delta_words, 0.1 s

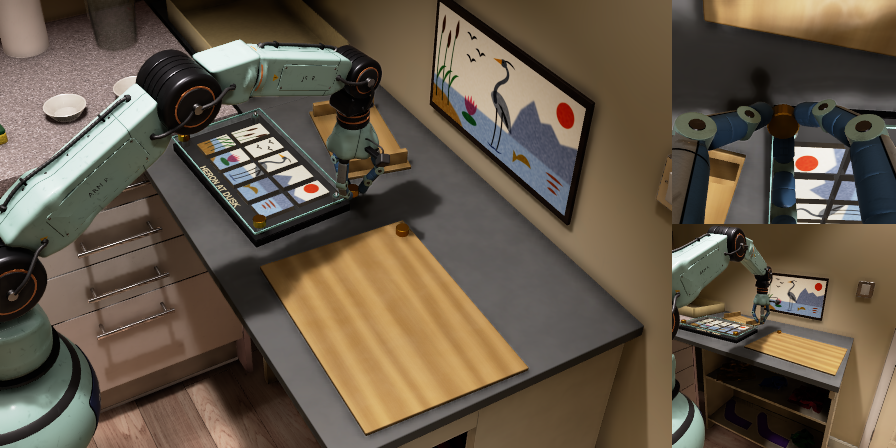R 30 1094 1415, 0 100 -1, -99 0 -10, 19, tips 0 -18 146, 15 9 147, -15 8 146. Base. Camera 1171, 0 64 77, 100 0 0

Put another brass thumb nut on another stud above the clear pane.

R left 24 down 4 away 24 ccw 15 close 15t500509496i488493493m511494494 B500500500
